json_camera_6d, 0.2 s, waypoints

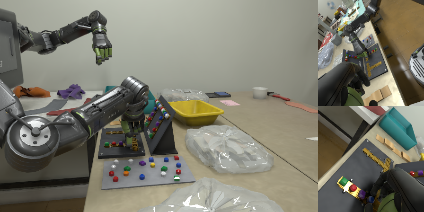R -99 125 868, 0 97 24, -17 -23 96, 9, tips 17 29 107, 18 62 108, 6 43 69, -9 41 62, -21 40 56. L -258 -173 1151, 0 97 24, -32 -23 92, 17, tips 17 -25 106, 17 -70 108, 6 -44 74, -10 -40 66, -21 -39 59. Base. Camera 1098, 0 -97 -23
{"right": {"position": [-0.099, 0.125, 0.868], "rotation": [-0.986, 0.043, -0.161, -0.167, -0.231, 0.958], "gripper": 0.009, "thumb": [0.017, 0.029, 0.107], "index": [0.018, 0.062, 0.108], "middle": [0.006, 0.043, 0.069], "ring": [-0.009, 0.041, 0.062], "little": [-0.021, 0.040, 0.056]}, "left": {"position": [-0.258, -0.173, 1.151], "rotation": [-0.949, 0.075, -0.306, -0.315, -0.226, 0.922], "gripper": 0.017, "thumb": [0.017, -0.025, 0.106], "index": [0.017, -0.070, 0.108], "middle": [0.006, -0.044, 0.074], "ring": [-0.010, -0.040, 0.066], "little": [-0.021, -0.039, 0.059]}, "base": [0.000, 0.000, 0.000]}

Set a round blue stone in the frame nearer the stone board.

{"right": {"position": [-0.098, 0.116, 0.862], "rotation": [-0.986, 0.043, -0.161, -0.167, -0.232, 0.958], "gripper": 0.013, "thumb": [0.017, 0.027, 0.107], "index": [0.017, 0.065, 0.108], "middle": [0.006, 0.043, 0.072], "ring": [-0.009, 0.041, 0.064], "little": [-0.021, 0.040, 0.058]}, "left": {"position": [-0.257, -0.173, 1.151], "rotation": [-0.949, 0.076, -0.306, -0.315, -0.226, 0.922], "gripper": 0.017, "thumb": [0.017, -0.025, 0.106], "index": [0.017, -0.070, 0.108], "middle": [0.006, -0.043, 0.074], "ring": [-0.010, -0.040, 0.066], "little": [-0.021, -0.039, 0.059]}, "base": [0.000, 0.000, 0.000]}
